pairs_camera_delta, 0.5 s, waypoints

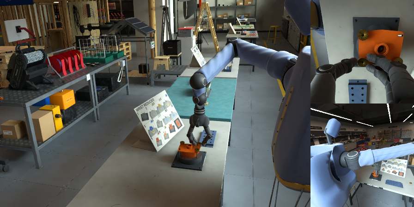R 251 221 1636, 4 94 33, -94 -8 34, 23, tips 0 -24 176, 15 20 177, -15 22 177. Base. Camera 871, -5 -94 -33

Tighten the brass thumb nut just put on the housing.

position x=-1 y=-8 z=+0 rotation rx=-1.9 ry=-40.2 rz=-14.2 grip=+4 thumb thumb_x=+0 thumb_y=-1 thumb_z=+1 index index_x=+0 index_y=+3 index_z=+2 middle middle_x=+0 middle_y=+2 middle_z=+1 | base forward=+0 left=+0 turn_left=+0.0
